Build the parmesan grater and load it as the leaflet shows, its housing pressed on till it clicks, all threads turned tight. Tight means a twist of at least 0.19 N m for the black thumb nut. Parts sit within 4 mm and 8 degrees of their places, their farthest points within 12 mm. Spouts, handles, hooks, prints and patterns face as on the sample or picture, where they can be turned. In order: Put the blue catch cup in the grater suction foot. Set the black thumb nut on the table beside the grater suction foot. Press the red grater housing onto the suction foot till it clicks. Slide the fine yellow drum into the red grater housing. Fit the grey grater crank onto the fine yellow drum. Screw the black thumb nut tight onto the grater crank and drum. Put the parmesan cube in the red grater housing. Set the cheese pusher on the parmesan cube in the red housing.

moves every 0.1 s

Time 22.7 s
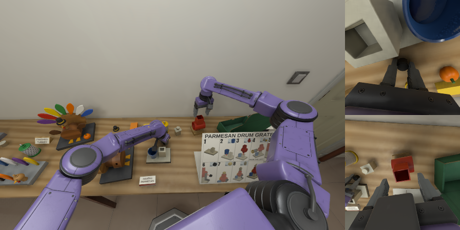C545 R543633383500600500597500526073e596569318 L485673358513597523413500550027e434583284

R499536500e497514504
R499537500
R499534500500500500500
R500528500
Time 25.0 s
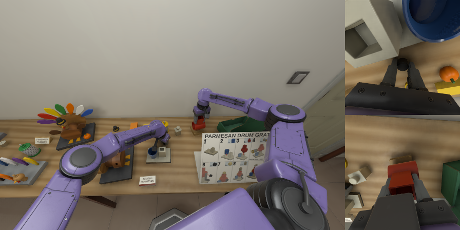C545 R543649383500600500597500526048e594574320 L485673358513597523413500550027e434583284

hold
hold
hold
R500495500
R500485500
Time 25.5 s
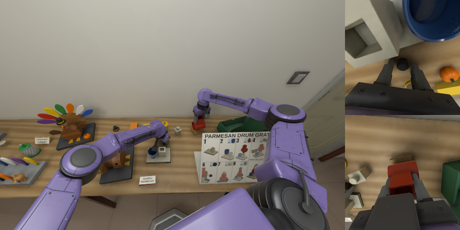C545 R543649383500600500597500526048e594574320 L485673358513597523413500550042e434583284

R499474499
R498465497
R491461490500501500500 L499493499
R480461479500502500500 L499482499
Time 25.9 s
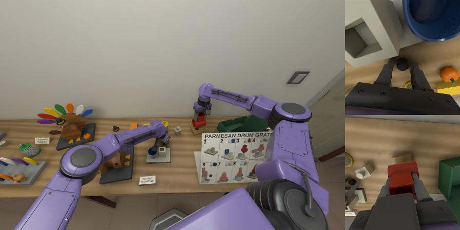C545 R542639382500600500597500526048e595571318 L485672358513597522413500550042e434583284

R468467466500504500500e504490496 L491469496500502502500
R459477456500505500500e501492498 L479458491500505504500e473466498
R453486450499506500500e497494501 L465452485500510509500e464458493
R449492448499506500500 L454448481500515513500e461454489
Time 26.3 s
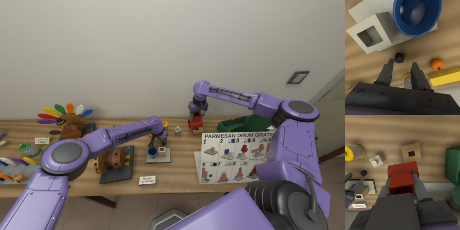C545 R533631373500600501598500522048e596568318 L481663356511597522415498552042e427574283

R446494449499507500500 L447448478499520517510e463452485
R445494450500507500500 L442450476498523520500e466455483
R445491452500507500500 L439453474496525523500e468459480
R444487454500507500500 L436456473495526524500
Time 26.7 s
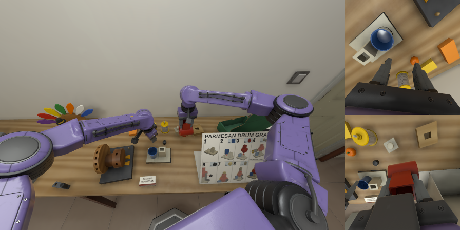C545 R515629355501600501599499514048e591564321 L463646349496598521432482571052e415559278

R443482457499507501500 L433459472493527524500
R442478460500507501500e459478514 L431462471491527524500e471469474
R442479463500506501500e455479512 L430465469489527524500e471473473
R442483465500505500500e451481511 L429469469488527524500e471477471
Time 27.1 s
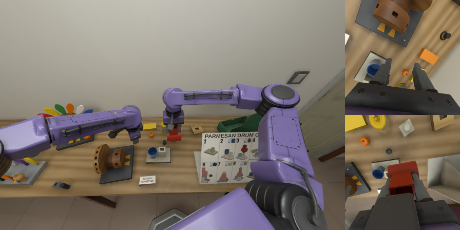C545 R497623342500600501600500506048e578557325 L442634340477596517461474588052e406549270

R450493471500504500500e455487509 L428473468487526523500e471481470
R463506480 L426478468486525522500e470485469
R478513488 L426482467486523521500e469489467
L426487466485521519500e469493466
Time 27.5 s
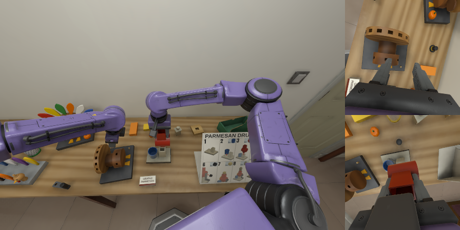C545 R484623335501600501600499503048e567555328 L420626330459590514492481598052e397544260

R497506498 L427492466486518517500e468498464
L427497466487516515500e468503463
L427504465489512512500e466508460
L428509465492508509500e465513457
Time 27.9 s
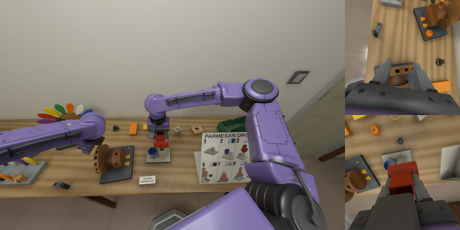C545 R483624334500600500600500503048e565555328 L400624321448585511511493599052e386543248

L429516466e465519454
L432521467e467523452
L434526467499501501500e471527453
L437531467e475529454
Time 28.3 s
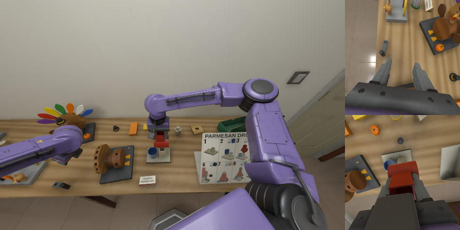C545 R483624334500600500600500503048e565555328 L376630309444582510516499599052e376550234

L439536468e479530457
L441540470e483532461
L444544471
L447548473
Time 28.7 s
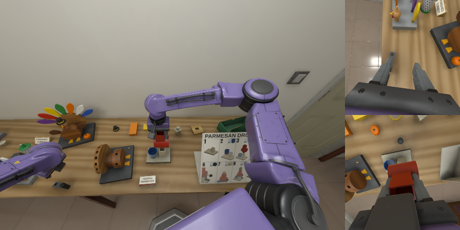C545 R483624334500600501600500503048e565555328 L357642300444582510516500599052e370560221

L456547477
L467541483
L479530489
L490517494
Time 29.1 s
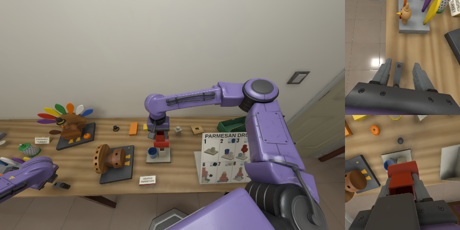C545 R483624334500600501600500503048e566555328 L345655294444582509516500599052e368565218

hold
L499502499
hold
hold
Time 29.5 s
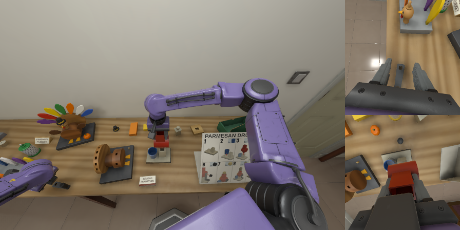C545 R483624334500600501600500503048e565555328 L344657293444582510516500599052e368566218

R500507499499500501500
R500513499498500501500
R501516499
R501515499
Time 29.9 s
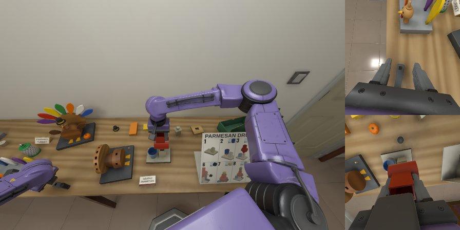C545 R483628334499600499600501503048e565557329 L344657293444582510516500599052e368566218

R501513499
R500511499 L500500500
R500507500
hold
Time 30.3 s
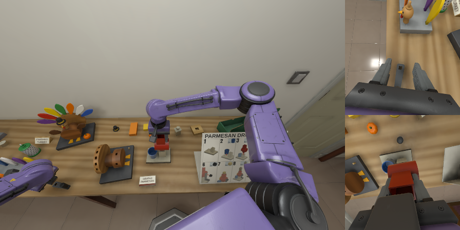C545 R483631334500600500600500503048e565558329 L344657293444582510516500599052e368566218

hold
hold
hold
hold
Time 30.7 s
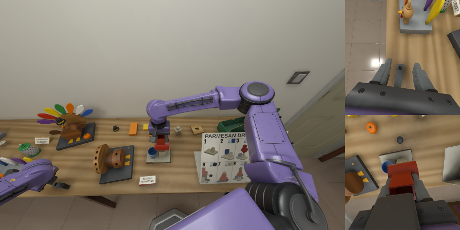C545 R483631334500600499600500503048e565558329 L344657293444582510516500599052e368566218

hold
R499506499
R499512499
R500516499e498512503
R500516499e498512503
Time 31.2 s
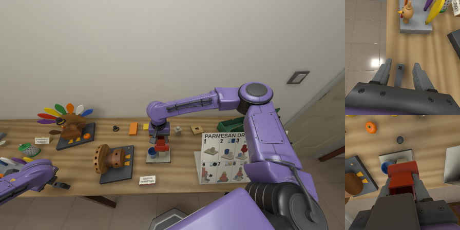C545 R483634334500600499600500503048e565559330 L344657293444582510516500599052e368566218

R500515500
R500518500
R500519500
hold
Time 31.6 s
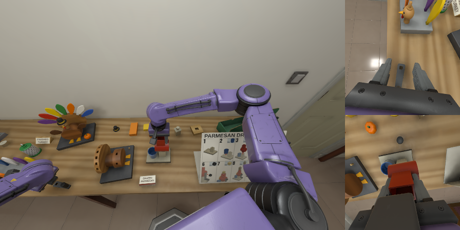C545 R483635335500600500600500503048e564561331 L344657294444582510516499599052e368566219

hold
hold
hold
R500513500
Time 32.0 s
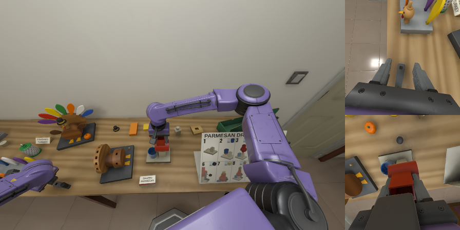C545 R482635335500600500600500503048e564561331 L344657294444582510516499599052e368566219

R500508499
R500503499
R500499499
hold
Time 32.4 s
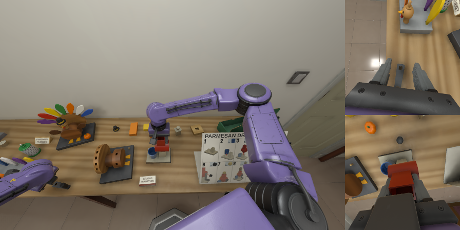C545 R483635334500600500600500503048e564560330 L344657293444582510516500599052e368566218

hold
hold
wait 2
R499500499499500501514
hold
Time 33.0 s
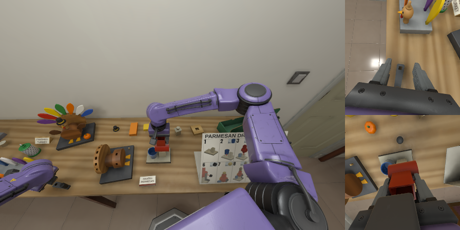C545 R483635334500600500600500503057e564560329 L344657293444582510516500599052e368566218

R500500500
hold
R500499501
R500489500
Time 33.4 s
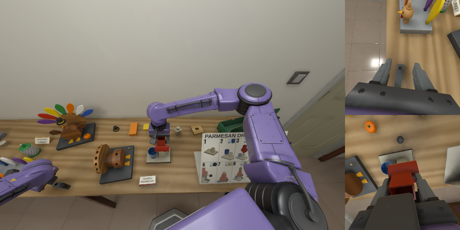C545 R483635334499600499600501503062e565560330 L344657293444582510516500599052e368566218

R500477500e503491497
R500466500e505485495
R500460502500500500518e503485495
R501459516
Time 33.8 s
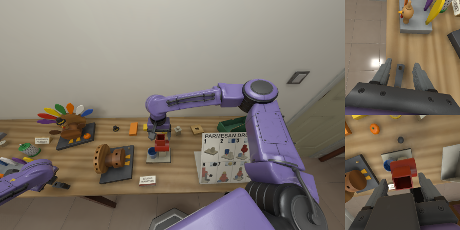C545 R483624334499600499600501503080e566556329 L344657293444582510516500599052e368566218

R502463533499501500500
R502477551498509502500
R502492563496519503500e495507503
R502509569494530505500e492515506
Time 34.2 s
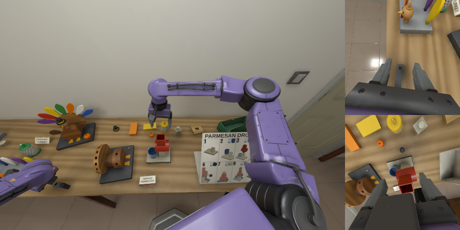C545 R483617350497600496600503491080e565554328 L344657293444582510516500599052e368566218

R502520570492538506500e487520508
R502530569490544506500e483523508
R501537565489546506500e479526508
R501544559488545505500e475531508
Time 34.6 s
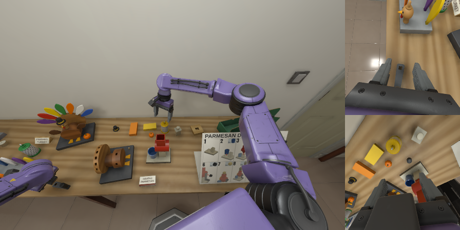C545 R483626371488599488585505448080e560560330 L344657293444582510516500599052e368566218

R500549551489540504500
R500547537491530503500
R500541524494520502500
R500527512
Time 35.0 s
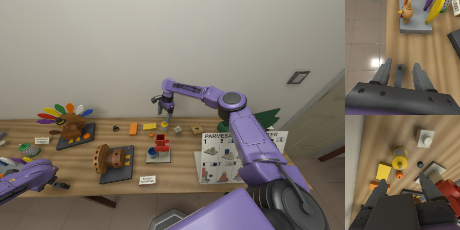C545 R483638381481597484566500425080e552570332 L344657293444582510516500599052e368566217

hold
R500506501
hold
hold
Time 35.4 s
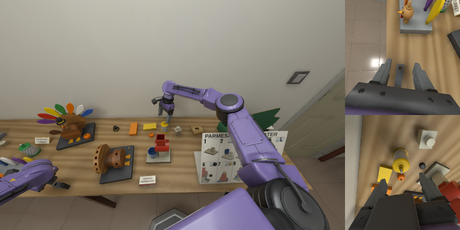C545 R483642383479596484563500422080e551572332 L344657293444582510516500599052e368566218

hold
R500510500500501500500 L500508500
R499520500 L499517500
R499530500 L499525500
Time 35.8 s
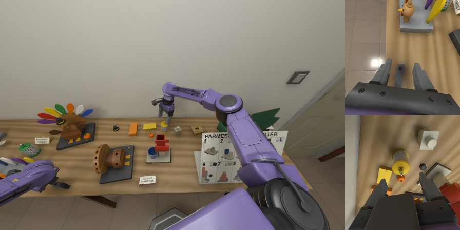C545 R483645383479596484562500422080e551573332 L344660293444582509516500599052e368566219

R499534500 L499529501499500501500
R499534500e495519500 L499527501e501509516
R500532500e496519498 L500524500
R500527500501500500500 L500519500
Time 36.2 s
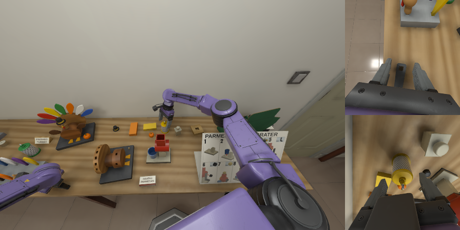C545 R483656383479596484562500421080e549578332 L343668293443582509516501599052e369569224

R500520500 L501516499
R500513499
L500506500
hold
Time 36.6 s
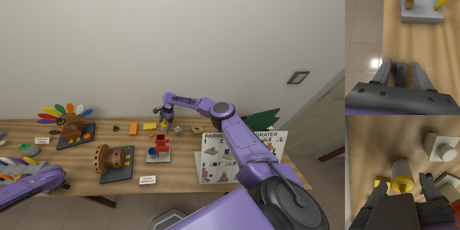C545 R483660383479597484562500421080e548581332 L343672293443582509516501599052e369570226

hold
hold
hold
R500500501500500500495 L500500500500500500495
hold
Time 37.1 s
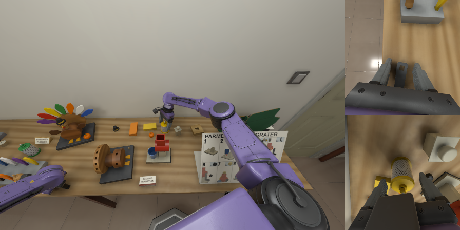C545 R483660383479597484562500421075e548581332 L343672293443582509516501599052e369570227

R500500500
R500500500500500500495
L500499500500500500495
R500499500500500500495
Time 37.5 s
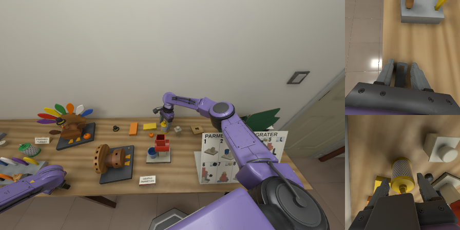C545 R483660383479597484562500421065e547581332 L343672293443582509516501599042e369570227

L500499500500500500495
R500500500500500500495
L501500499500500500495
R500500500500500500495
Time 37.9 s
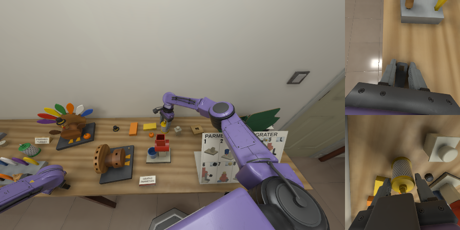C545 R483660383479597484562500421055e547581332 L343672293443582509516501599032e369570226

L500500500500500500495
R500500499500500500495 L500500500
L500500500500500500495
R500500500500500500495
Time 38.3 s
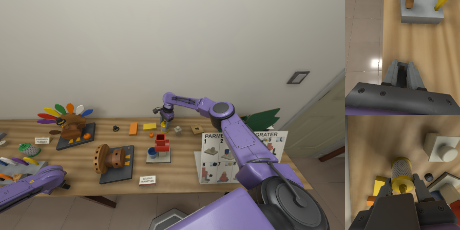C545 R483660383480597484562500421053e547581332 L343672293443582509516501599025e369570227

L500500500500500500495
hold
L500500500
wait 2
R500489499 L502489500
R500476499501497502500 L504476500
R499459500505489508500 L514460501e498487480
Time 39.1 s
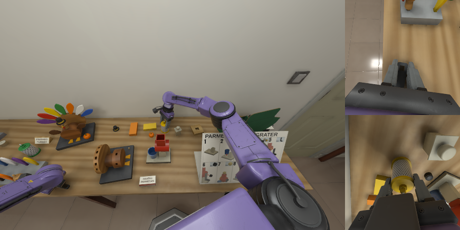C545 R483658383479597484562501422053e548580332 L344669293443582509516501599025e369569225

R499447500508480514500 L524449501e498486477
R499441498513473520500 L538446500
R500440495517468524500e554488495 L548447500500500500500
R503441490521466525500e560492491 L556452500
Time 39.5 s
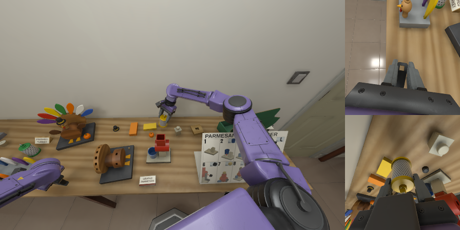C545 R482643383468594488575517437053e561573332 L352656294443582509516500599025e369565219

R505442485522466525500e560497487 L561457500
R506447484521470521500e553499485 L565463500
R506456485518476517500 L568468500
R504471489513485511500 L570473500e515471534
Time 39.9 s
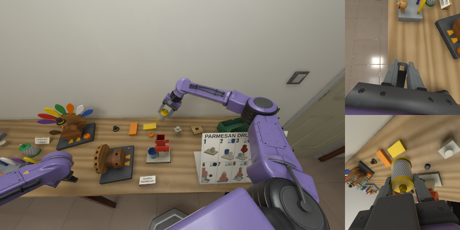C545 R483625378447584494583551477053e578573328 L373642294443582510517500599025e370558222

L571476501e519470539
R501494498 L573480501e524470544
L574483502e531469550
L575486501e537470552
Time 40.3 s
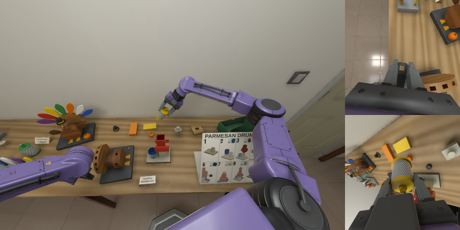C545 R484621377443582496581556485053e582573326 L395634294443582510517500599025e377548235

L575488502e543472553
L576491503e548476552
L576493504e553480551
L577496505500502499500e555486548
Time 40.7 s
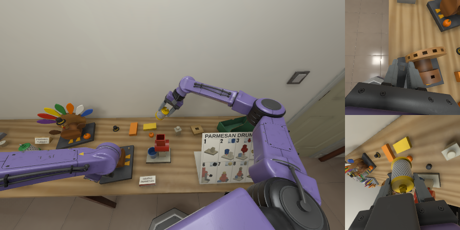C545 R484621377443582496581556485053e581573327 L418631296443581509516500599025e391540252

L578499506499504498500e556491544
L578502507498508497500e553498540
L578504508497511495500e550506536
L578507511497516494500e544512532
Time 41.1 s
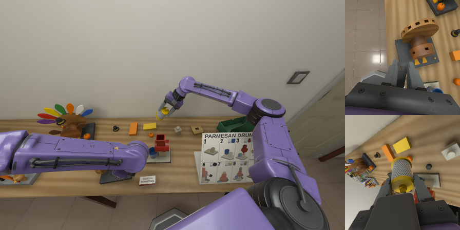C545 R484621377443582496581556485053e581573326 L441630298445582512523502597025e408538265

L578510513496520493500e540518530
L578513516496525493500e536525529
L578516518496530492500e530531527
L576520521496536492500e527540526
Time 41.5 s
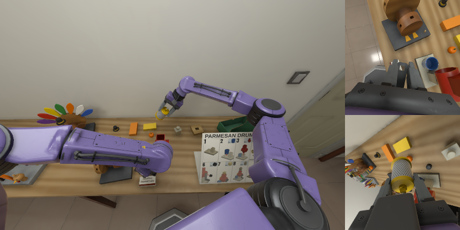C545 R484621377443582496581556485053e581573326 L465634303454586520546504589025e420544274

L574524524497541492500e520545523
L568528527499545493500e514550520
L562531528501547494500e508552516
L555533529503549495500e503553512
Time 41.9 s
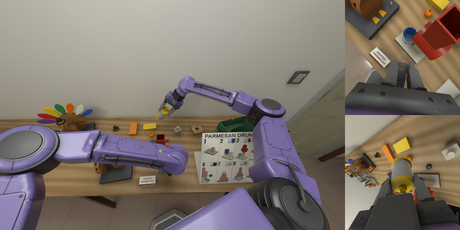C545 R484621377443582496581556485053e581573326 L484640310469590532576502565025e425558281

L548535529506549497500e499552508
L542538529508549499500e496549505
Re500498500 L537541529510548500500e496544502
L534543525511544501500e499541500
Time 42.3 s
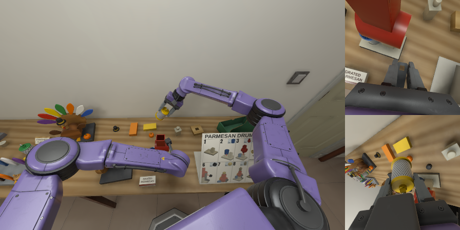C545 R484621377443582496581556485053e581573326 L500654320495587548599498513025e425574283

L531544521512539501500
L522541513509527501500
L513538507
L506530502
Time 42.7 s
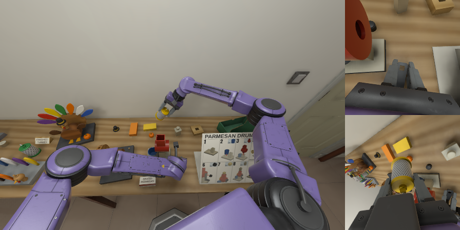C545 R484621376443582496581556485053e581573326 L507667326511582556598500480025e427583283

L503523500e505517499
L501514499
hold
hold
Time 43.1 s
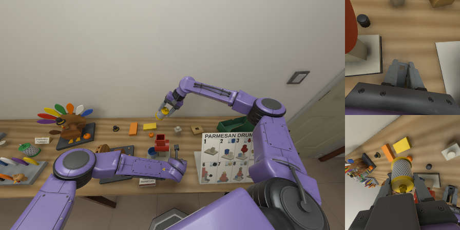C545 R484621377443582496581556485053e581573326 L508672326513582556597500478025e428587283

hold
hold
L500502500500500500521
hold
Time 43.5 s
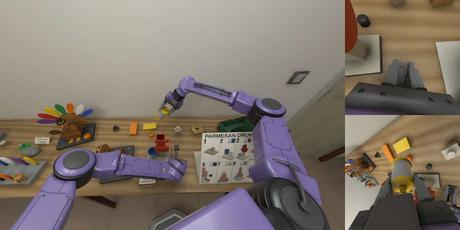C545 R484621377443582496581556485053e581572327 L508672326512582556597501478039e428587283

hold
hold
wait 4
L500494500
L500483500500499499500
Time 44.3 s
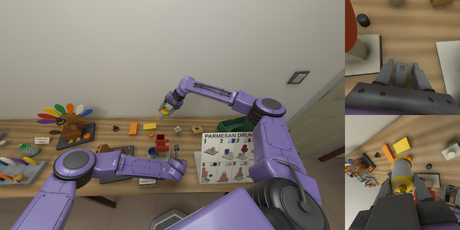C545 R484621377443582496581556485053e581572326 L508671326513582556597500478046e428587283

L501468501499493494500e489485500
L502454502497483484500e482486498
L504447503494473475500e477490496
L508446505492466468500e478496495
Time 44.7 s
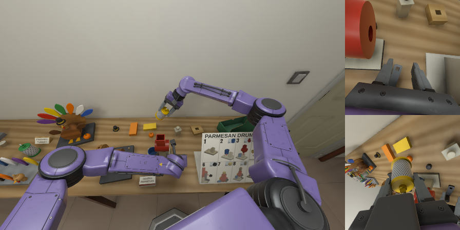C545 R484621377443582496581556485053e581572326 L509658327516581556598483496046e424583282

L511449506491463465540e482502495
L513453507489461464540e487504496
L512456507488461464540e488506496
L510459507487461464540e490508496
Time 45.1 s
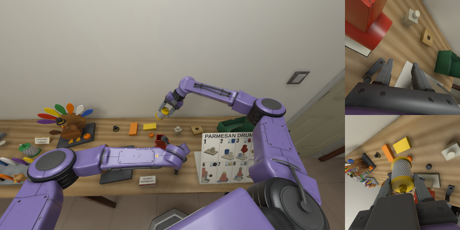C545 R484621377443582496581556485053e581573326 L512645328523580555582453533046e419583281

L507462505486461464540e488510495
L504464505485461464525e489510495
L501466504484461464500e487510494
L498467504483462464500e486511493
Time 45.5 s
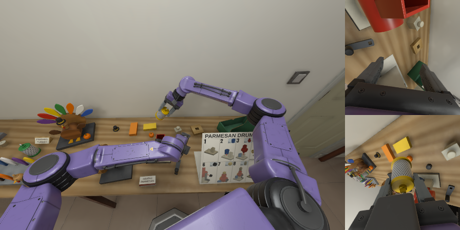C545 R484621377443582496581556485053e581572326 L514632330532578554531437571088e415586279

L495469503482462464500e484510492
L492470502480463464500e483510491
L488471502479463465500e482510490
L485471501478463465500e481509489
